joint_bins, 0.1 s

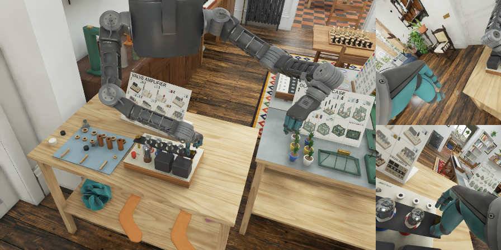R joints 43 9 -78 72 83 -72 -83, 363 81 955, 0 -1 -100, -71 70 0, 48, tips 12 11 124, 24 74 125, 6 74 125, -10 40 66. L joints 62 42 -30 61 84 -89 -54, 652 371 1289, 2 -5 -100, -49 87 -5, 4, tips 15 -33 124, 16 -61 125, 7 -43 74, -10 -40 66. Torso joints 596. Base. Camera 1348 -143 1936, -76 15 -63, 17 98 3

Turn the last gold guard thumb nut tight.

128 126 127 128 126 129 130 89 128 129 128 128 128 128 128 128 128 128 128 128 128 128 128 128 128 128 128 13 128 128 128 128 128 128 128 128 128 128 128 128 128 128 128 128
